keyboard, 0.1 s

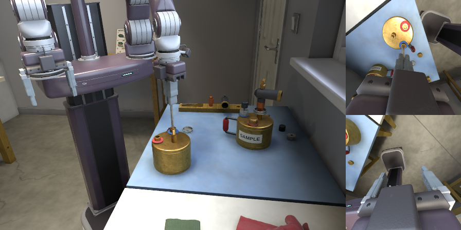R -340 214 629, 0 100 0, -80 0 -59, 94. L -20 275 707, 0 100 1, -65 -1 76, 6. Base. Camera 486, -2 42 91, 100 5 0

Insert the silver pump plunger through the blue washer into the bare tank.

L> f3 x6
